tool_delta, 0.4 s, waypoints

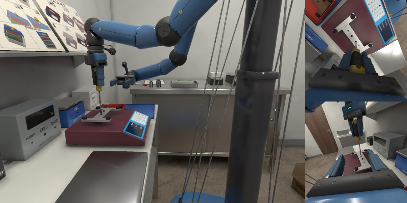R -178 152 976, -25 6 -97, -97 -1 25, 70. L -235 120 811, 0 100 0, 65 0 -76, 32. Base. Camera 363, 0 25 97, 100 1 0

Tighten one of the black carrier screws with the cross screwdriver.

R500500500 L500499504500500414468 B500500500
